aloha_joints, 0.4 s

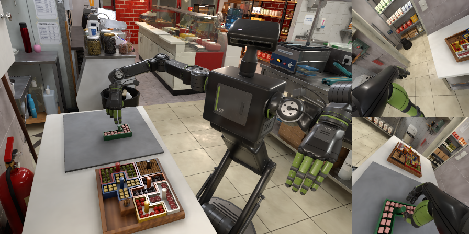R joints 83 100 -90 99 123 -62 -61, 349 -468 105, -1 1 -100, 64 76 1, 29, tips 15 25 124, 24 69 125, 6 69 125, -10 41 66, -21 40 59. L joints 32 85 12 128 90 -98 37, 343 361 305, 0 0 -100, -100 0 0, 96, tips 15 12 123, 21 -106 124, 4 -106 125, -13 -107 122, -28 -104 102. Torso joints 392. Base. Camera 909 440 684, -65 -60 -46, -70 71 7
[0.553, 1.486, 0.205, 2.229, 1.573, -1.711, 0.647, 1.00, 0.015, 0.012, 0.123, 0.021, -0.106, 0.124, 0.004, -0.106, 0.125, -0.013, -0.107, 0.122, -0.028, -0.104, 0.102, 1.443, 1.747, -1.565, 1.730, 2.144, -1.083, -1.061, 0.30, 0.015, 0.025, 0.124, 0.024, 0.069, 0.125, 0.006, 0.069, 0.125, -0.010, 0.041, 0.066, -0.021, 0.040, 0.059, 0.392, 0.000, 0.000, 0.000]

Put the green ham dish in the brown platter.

[0.553, 1.485, 0.206, 2.229, 1.573, -1.712, 0.647, 1.00, 0.015, 0.012, 0.123, 0.021, -0.106, 0.124, 0.004, -0.106, 0.125, -0.013, -0.107, 0.122, -0.028, -0.104, 0.102, 1.396, 1.720, -1.629, 1.711, 2.159, -0.989, -1.122, 0.30, 0.015, 0.025, 0.124, 0.024, 0.070, 0.125, 0.006, 0.069, 0.125, -0.010, 0.040, 0.065, -0.021, 0.040, 0.059, 0.392, 0.000, 0.000, 0.000]
